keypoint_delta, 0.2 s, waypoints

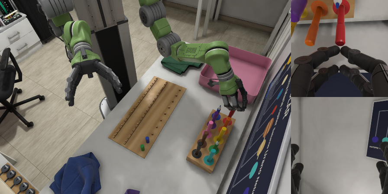R -186 449 363, 33 21 -92, 93 10 35, 126, tips 18 -74 147, 18 74 147, -18 74 147, -18 -74 147. L 332 692 451, 44 81 -39, 64 2 77, 0, tips 18 8 147, 18 -7 147, -18 -8 146, -18 8 147. Base. Camera 1634, -6 80 60, 100 7 0

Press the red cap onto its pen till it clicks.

R500500500r500500500 L500502500t500496500i500504499m500503500r500497500 B500500500
